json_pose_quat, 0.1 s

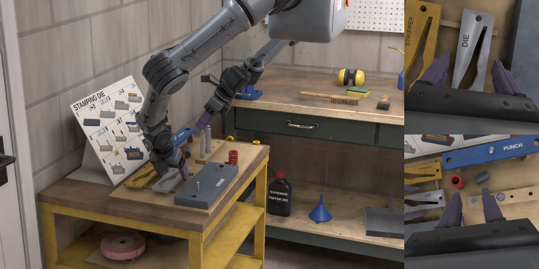R 387 -124 999, 58 1 -82, 3 -100 0, 38. L 411 72 880, 2 -54 -84, -100 -3 -1, 76. Base. Camera -415 1792 1710, 36 -87 -34, -92 -38 -1
{"right": {"position": [0.387, -0.124, 0.999], "rotation": [0.003, -0.953, -0.014, -0.302], "gripper": 0.038}, "left": {"position": [0.411, 0.072, 0.880], "rotation": [0.192, 0.688, -0.670, 0.202], "gripper": 0.076}, "base": [0.000, 0.000, 0.000]}

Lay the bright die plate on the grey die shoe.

{"left": {"position": [0.411, 0.072, 0.881], "gripper": 0.036}}
